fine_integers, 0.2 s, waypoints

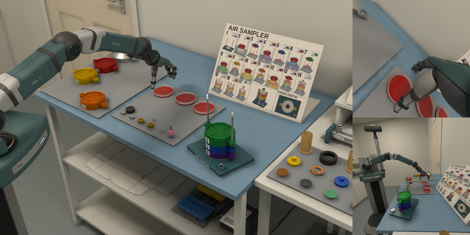R 369 704 65, -1 -1 -100, 42 91 -1, 96, tips 15 -11 123, 21 105 124, 4 105 125. Base. Camera 989 -975 1085, -27 78 -56, 96 29 -6
36875,70415,6468,-6797,-30631,101,9600,1540,-1099,12337,2099,10473,12435,427,10546,12524,0,0,0

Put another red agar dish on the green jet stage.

36885,70361,5760,-6571,-30754,-6,9600,1543,-1135,12332,2094,10477,12433,429,10565,12522,1,0,-8
